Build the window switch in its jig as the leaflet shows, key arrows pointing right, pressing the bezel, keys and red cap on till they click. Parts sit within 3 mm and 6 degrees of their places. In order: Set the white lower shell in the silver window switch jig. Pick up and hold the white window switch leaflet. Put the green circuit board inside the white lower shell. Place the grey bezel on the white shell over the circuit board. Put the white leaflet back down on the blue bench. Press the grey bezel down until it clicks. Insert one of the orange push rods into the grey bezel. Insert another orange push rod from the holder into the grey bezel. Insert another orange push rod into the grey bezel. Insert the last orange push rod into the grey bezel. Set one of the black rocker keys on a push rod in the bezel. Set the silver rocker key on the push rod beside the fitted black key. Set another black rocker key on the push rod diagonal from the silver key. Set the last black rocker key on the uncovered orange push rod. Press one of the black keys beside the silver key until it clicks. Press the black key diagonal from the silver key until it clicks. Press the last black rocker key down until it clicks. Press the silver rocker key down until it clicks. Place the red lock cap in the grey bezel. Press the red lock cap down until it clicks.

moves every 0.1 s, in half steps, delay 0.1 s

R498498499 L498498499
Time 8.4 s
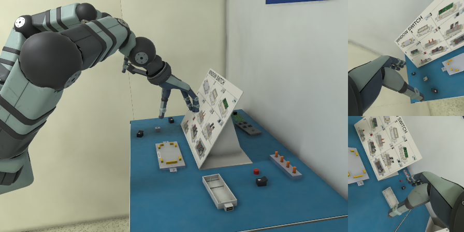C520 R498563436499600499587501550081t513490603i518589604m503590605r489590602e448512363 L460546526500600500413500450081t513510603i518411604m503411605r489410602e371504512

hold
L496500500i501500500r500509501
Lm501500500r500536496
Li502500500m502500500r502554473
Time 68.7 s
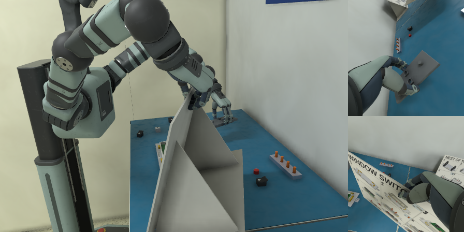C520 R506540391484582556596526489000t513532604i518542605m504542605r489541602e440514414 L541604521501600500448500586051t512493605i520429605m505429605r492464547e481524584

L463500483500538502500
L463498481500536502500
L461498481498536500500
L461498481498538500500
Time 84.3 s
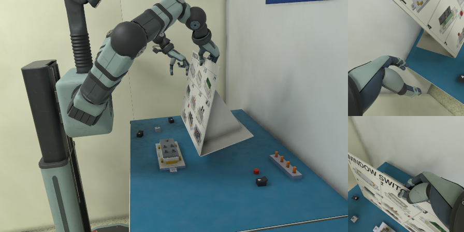C520 R525545512468582547595526520000t513532604i518542605m504542605r489541602e469512436 L504569596500600500402500520064t512499605i520423605m505423605r492467556e422526633

hold
hold
R496512497
R496528497500498498500
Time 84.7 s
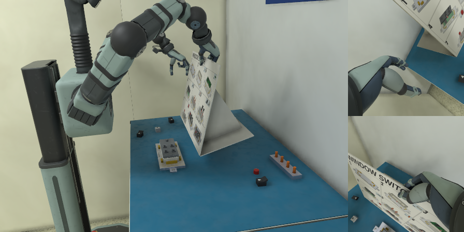C520 R526545512468582547595526520000t513532604i518542605m504542605r489541602e469512436 L504569596500600500402500520064t512499605i520423605m505423605r492467556e422526633

R499538496
R499540496
R500540498
R504538499500500502500
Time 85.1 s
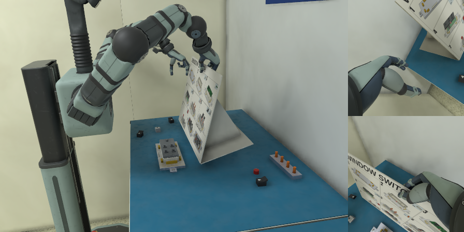C520 R525553511468582547594525521000t513532604i518542605m504542605r489541602e471516432 L504569596500600500402500520064t512499605i520423605m505423605r492467556e422526633

R514528500499500508500
R524516501498500512500
R530512504498500514500
R532510504498500514500
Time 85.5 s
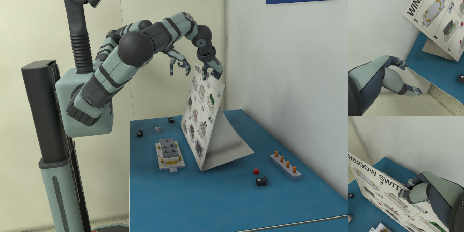C520 R529559511463581547593530521000t513532604i518542605m504542605r489541602e474518434 L504568596500600500402500520064t512499605i520423605m505423605r492467556e422526633

R532512504498500514500
R532512504498500514500
R528512502498500514500
R524512501498500512500
